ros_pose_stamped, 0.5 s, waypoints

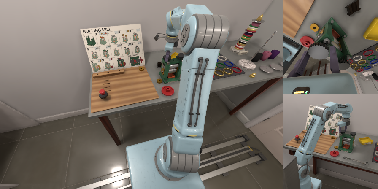R 590 -158 177, 0 0 -100, 85 -53 0, 57. Base. Camera 14 165 557, 61 -16 -78, -25 -97 0
pose: {position: {x: 0.5901, y: -0.1581, z: 0.1773}, orientation: {x: 0.875, y: 0.485, z: -0.003, w: 0.001}}
gripper: {position: 0.0574}
base: {forward: 0.0000, left: 0.0000, turn_left: 0.000}

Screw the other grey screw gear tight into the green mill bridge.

pose: {position: {x: 0.5898, y: -0.1272, z: 0.1775}, orientation: {x: 0.476, y: 0.879, z: -0.003, w: -0.001}}
